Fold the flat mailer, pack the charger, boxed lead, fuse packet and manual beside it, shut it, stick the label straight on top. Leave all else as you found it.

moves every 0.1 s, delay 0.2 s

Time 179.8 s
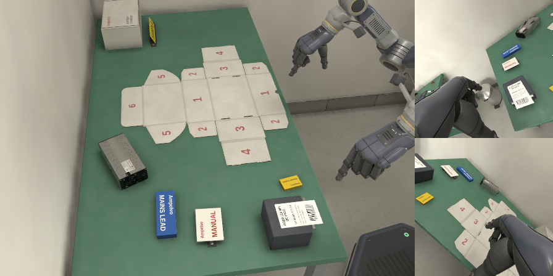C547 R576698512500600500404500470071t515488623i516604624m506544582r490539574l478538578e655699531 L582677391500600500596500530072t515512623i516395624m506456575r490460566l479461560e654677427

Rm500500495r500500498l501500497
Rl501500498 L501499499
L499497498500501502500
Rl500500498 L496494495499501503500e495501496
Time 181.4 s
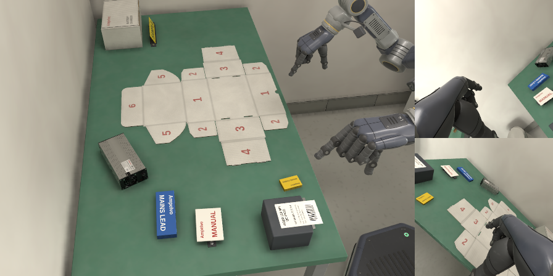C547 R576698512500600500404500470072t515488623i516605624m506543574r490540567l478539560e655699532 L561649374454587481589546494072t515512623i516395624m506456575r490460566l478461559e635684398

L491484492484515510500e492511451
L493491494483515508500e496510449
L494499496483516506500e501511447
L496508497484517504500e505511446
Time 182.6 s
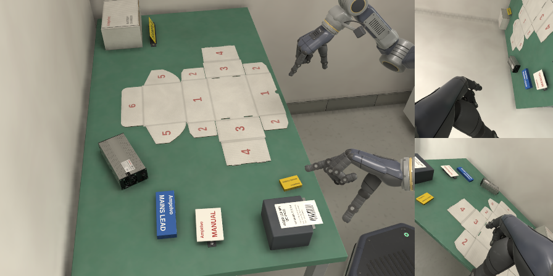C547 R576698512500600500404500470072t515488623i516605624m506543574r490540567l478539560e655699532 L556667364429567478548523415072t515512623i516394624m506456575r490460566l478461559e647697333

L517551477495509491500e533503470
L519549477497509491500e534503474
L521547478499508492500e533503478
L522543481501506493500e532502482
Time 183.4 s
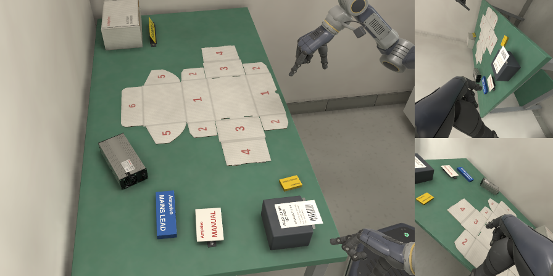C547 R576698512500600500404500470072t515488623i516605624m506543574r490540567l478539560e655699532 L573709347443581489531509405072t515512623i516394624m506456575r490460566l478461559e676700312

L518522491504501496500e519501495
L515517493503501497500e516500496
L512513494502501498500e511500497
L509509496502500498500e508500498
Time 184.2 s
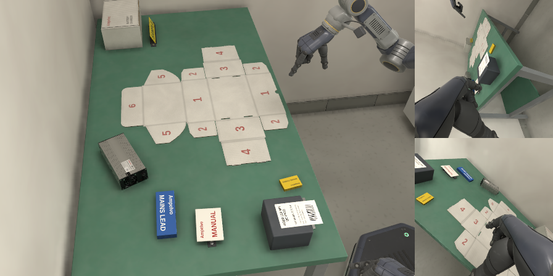C547 R576698511500600500404500470072t515488623i516605624m506543574r490540567l478539560e655699532 L583722342449586496530514405072t515512623i516394624m506456575r490460566l478461559e688701309

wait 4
L502499500
hold
hold
R498503485501492503500t500502500i500499500 Lt500498500i500501500
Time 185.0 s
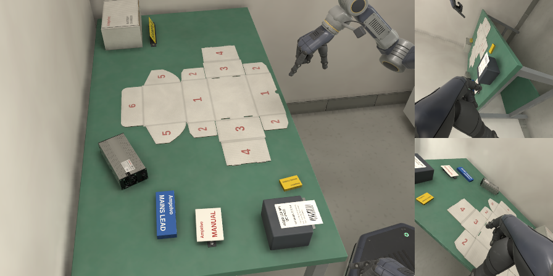C547 R576698512500600500404500470072t515488623i516605624m506543574r490540567l478539560e655699532 L583722342449586496530513405072t515512623i516394624m506456575r490460566l478461559e688701309

R495508470501485506500t500510501i499491501 Lt500490501i500509501
R494510464502483507500t500512501i499489501 L501499499t500488501i500511501
R495509465502482507500t500513499i500485496 Lt500487499i499515496
R495508466501482507500t500512493i500486490e497509491 Lt500488494i500514490
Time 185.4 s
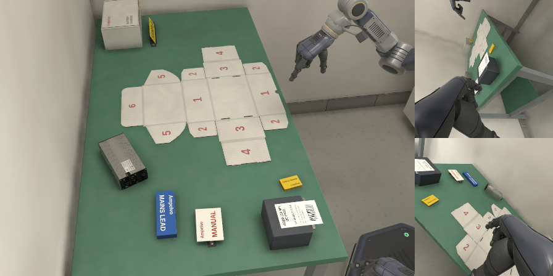C547 R574701503495600501410495457063t515494624i515600625m506543574r490540567l478539560e653704528 L583722342449586496530513405063t515506624i516400625m506456575r490460566l478461559e688701309

R495509466501482507500t500513486i501485483 Lt500487486i500515483
R495510466502483507500t501512484i501489486 Lt500488484i501512486
R494510466501483507500t501510488i501497492 Lt501490488i500504493
R494509466501482507500i500497498 L501500500i501503498
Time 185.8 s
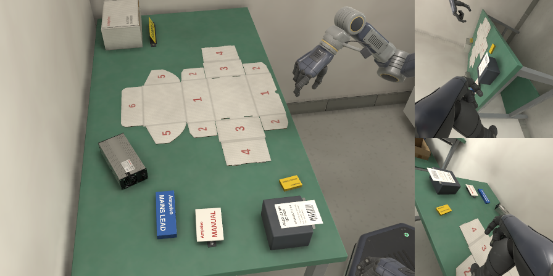C547 R571705488484599501426488434036t515511615i516580612m506543574r490540567l478539560e651708524 L584722342449586496530513405036t515489615i516420612m506456575r490460566l478461559e688700309

R494509466501482507500t500503498
R495509466501483507500t500502500i500498500r500500499l501500499 Lt500498499
R495509467501483507500t500506499i501495499m500500498r500501498l501500498e491503493 Lt500495499i500504499m500500498r500499498l501500499
R494509467502483507500t500501500i500498500m501500500r500500499l500500499e489501494 Lt500499500i500501500m500500499r500499500l501500500
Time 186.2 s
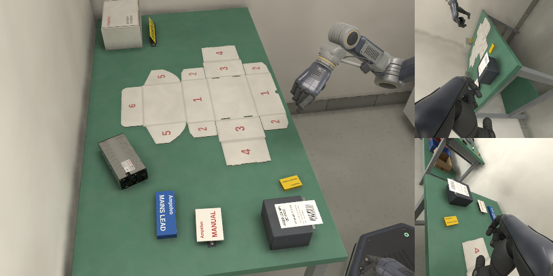C547 R567709472474597497448483416026t516518606i516576607m506543574r490540567l478539560e647711519 L583722342449586496530513405026t516482607i517425607m506456575r490460566l478461559e688700309

R494509467502483507500t500504499i501495499m500500498r500501498l500500498e487501493
R494510467501482507500t500498501i500502501m500500501r500500501l500500501e486501492 Lm500500501r500500501l500500501
R494510467501482507500e485500492
R494509467501483507500
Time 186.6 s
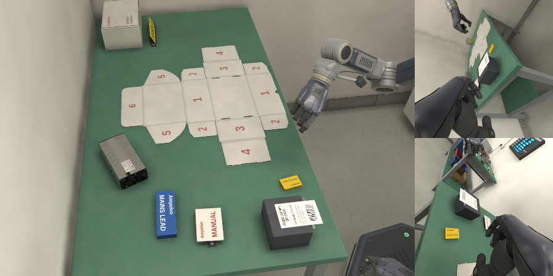C547 R564713457466593492474482405021t516522606i517572607m506543573r490540565l478539558e641711516 L584722342449586496530513405024t516480606i517426607m506456573r490459566l479461559e688701309

R494509467501483507500m500500501
R494509467501482507500
R494509467501482508500
R494509467502483508500
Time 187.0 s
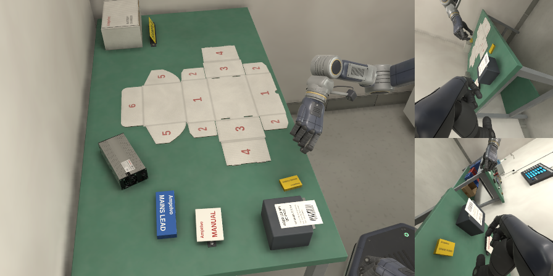C547 R560718442460590483503482402024t516520607i517575608m506543574r490540566l479539560e634710512 L584722342449586496530513405024t516481607i517426607m506456574r490460566l479461560e688701309

R494508470501484507500
R497505482500490504500
R500501495
hold
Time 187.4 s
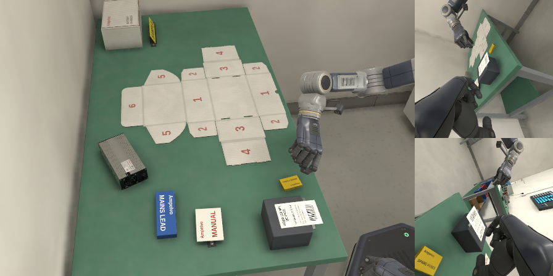C547 R557722428456586474529486405024t516520607i517575608m506543574r490540566l479539560e626709507 L583722342449586496530513405024t516481607i517426607m506456574r490460566l479461560e688701309

hold
hold
hold
hold
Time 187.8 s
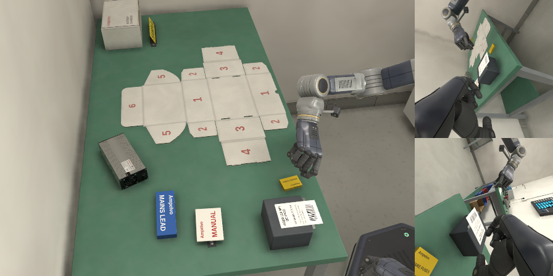C547 R557722428456586474529486405024t516520607i517575608m506543574r490540566l479539560e626709507 L584722342449586496530513405024t516481607i517426607m506456574r490460566l479461560e688701309

R502499501
hold
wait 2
B500498500
B502494499
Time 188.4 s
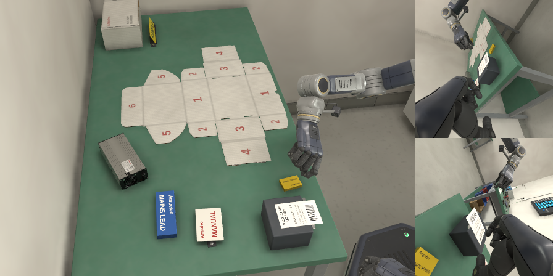C547 R557722428456586474529486405024t516520607i517575608m506543574r490540566l479539560e627709507 L584722342449586496530513405024t516481607i517426607m506456574r490460566l479461560e688701309

B504487498
B506479497
R499501503500500500500 B508472496
L500499504500500500500 B510466495
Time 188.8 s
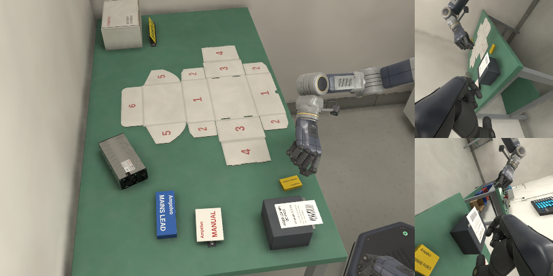C547 R555722431455586474529486405024t516520607i517575608m506543574r490540566l479539560e624709512 L581722345449586497529514405024t516481607i517426607m506456574r490460566l479461560e684701314

L500499502 B511461494
B513455493
B514450492
B516445492
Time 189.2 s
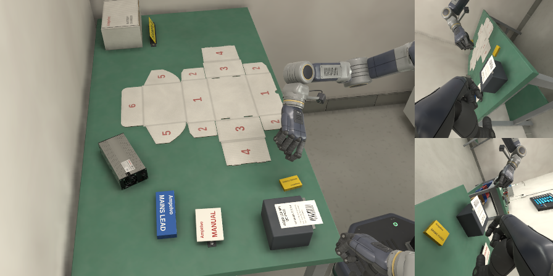C547 R546722448455586475527486405024t516520607i517575608m506543574r490540566l479539560e616709528 L571722361449586498528514405024t516481607i517426607m506456574r490460566l479461560e672701329

B517442491
B517438491
B518436491
B519434490
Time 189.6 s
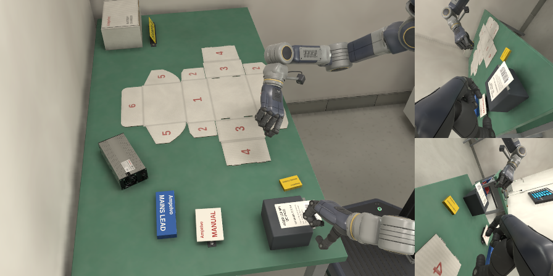C547 R533722474454586476525486404024t516520607i517575608m506543574r490540566l479539560e604709553 L555722387449586499525514404024t516481607i517426607m506456574r490460566l479461560e655701353

R501499501 B519433490
B519432490
B519432490
B519434490
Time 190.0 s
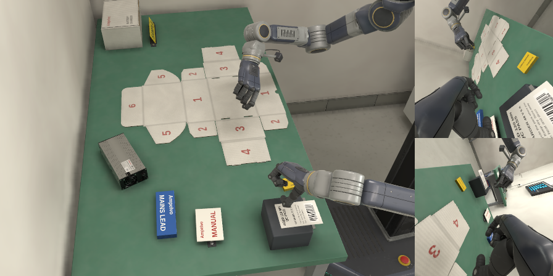C547 R518722505454586477522486403024t516520607i517575608m506543574r490540566l479539560e591709582 L537722417449586501522514404024t516481607i517426607m506456574r490460566l479461560e636701380

B518436490
B518438490
B517441491
B516445492
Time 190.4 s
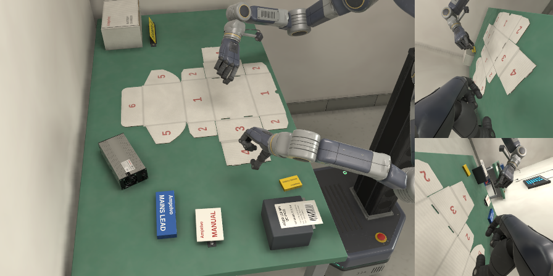C547 R504722537453586479519486403024t516520607i517575608m506543574r490540566l479539560e580709611 L520722448449586502519514403024t516481607i517426607m506456574r490460566l479461560e619701408

B514449493
B513454493
B511460494
B510466495
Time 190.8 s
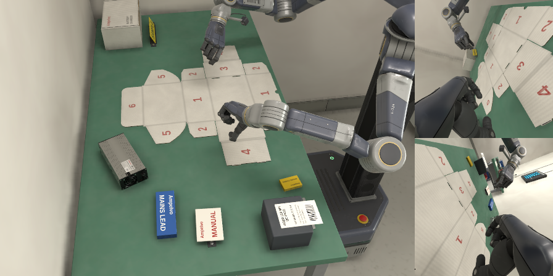C547 R493722563453586480516486402024t516520607i517575608m506543574r490540566l479539560e571709634 L507722474449586503517514402024t516481607i517426607m506456574r490460566l479461560e605701430

B508472496
B506479497
B504486498
B502492499
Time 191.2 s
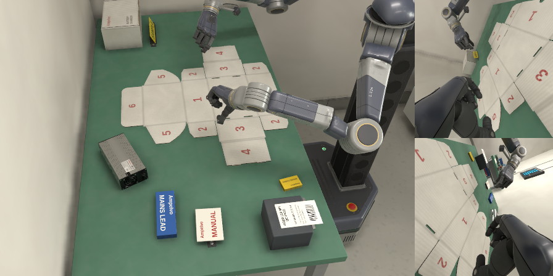C547 R487722578452586480515486402024t516520607i517575608m506543574r490540566l479539560e567709647 L500722489449586504515514402024t516481607i517426607m506456574r490460566l479461560e598701442

hold
hold
hold
hold
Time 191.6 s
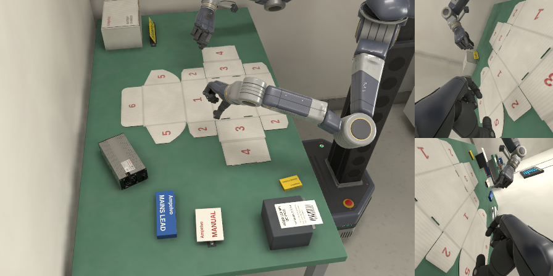C547 R486722581452586481515486402024t516520607i517575608m506543574r490540566l479539560e566709649 L499722492449586504515514402024t516481607i517426607m506456574r490460566l479461560e597701444

hold
R501514503 L501514503
R502528505 L501528505
R502534506 L500533505
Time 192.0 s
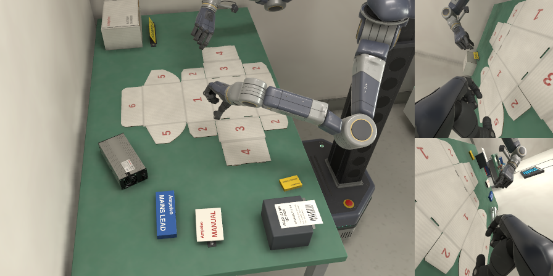C547 R486722581452586481515486402024t516520607i517575608m506543574r490540566l479539560e567710648 L499723492449586504515514402024t516481607i517426607m506456574r490460566l479461560e598702445

R502533505500501500500 L501533506500501500500
R501533505 L501533506e503511509
R501533506 L501533505e502510509
R502533506 L500533505e502511510
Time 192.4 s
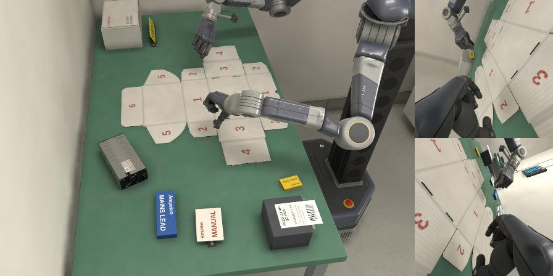C547 R486738584452586481514486402024t516520607i517575608m506543574r490540566l479539560e573716645 L499738495449586505514514402024t516481607i517426607m506456574r490460566l479461560e599708450

R502532505 L501531506500501500500
R501523503 L501523504
R501513501 L501513502
R502505498e500499501 L501505503
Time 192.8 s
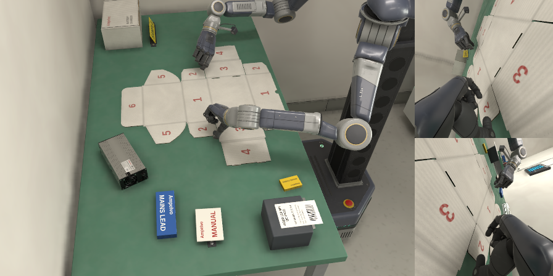C547 R486752586452586481514486402024t516520607i517575608m506543574r490540566l479539560e577719642 L499752497449586505513514402024t516481607i517426607m506456574r490460566l479461560e600713454

R502500495 L500500505
R501499494t501499500 L500499506
R501499494 L500499506
R502496495501500500500 L500496506498500500500
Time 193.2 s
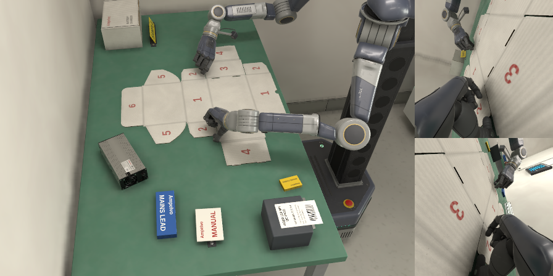C547 R486754585452586482514487402024t516520607i517575608m506543574r490540566l479539560e577719642 L498754498449586505514514402025t516481607i517426607m506456574r490460566l479461560e600713455

R502492495503500500500t500501499 L501492506496500500500
R502488494505500501500 L501488506495501499500t500498498
R503486493507500501500t500503498 L501485507493501499500t500497498
R504484491508500501500 L500484510492500499500
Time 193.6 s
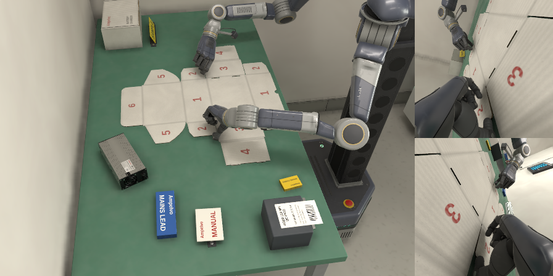C547 R486752584452586485513490401027t517517608i517575608m506543574r490540566l479539560e575718643 L498752499449586501514509401027t516483608i517426607m506456574r490460566l479461560e598712453

R504483488509499501500t500504497 L500483512491500499500t500496498e484484491
R504484485509499501500 L500484515491500499500e480482492
R504485483510500501500t501505497 L500485517491500498500t501496497e478483496
R504488480510500501500 L499488520490500498500
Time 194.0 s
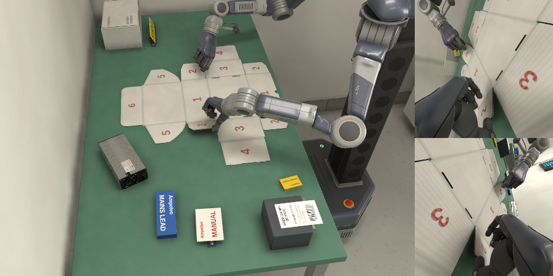C547 R487745582450586496513504401027t516517607i517575608m506543574r490540566l479539560e570715645 L498745502451586490514496401026t516482607i517426607m506456574r490460566l479461560e592705449

R505490478510500501500t502503498 L499491521490500498500t502496498
R505494477509500501500 L499494522490501498500
R504495481507500501500t503502499 L499495519492500499500
R500490496498500499500t504501500 L499490504502500500500
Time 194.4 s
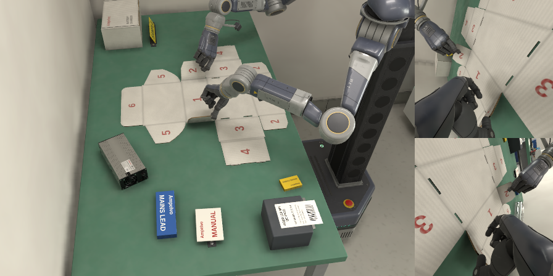C547 R488739575448585510513519403023t515521605i517575608m506543574r490540566l479539560e561710643 L497739508453585477514481403023t515479605i517426607m506456574r490460566l479461560e581698450

R495485513488500498500t504500500 L499485486512500501500t504500500
R495490524483500498500t500498502e519506512 L501490475517500503500t501502501
R497501527483500498500t498498502 L504500472518500503500t499503502
R497508527483500498500 L504508473518500503500
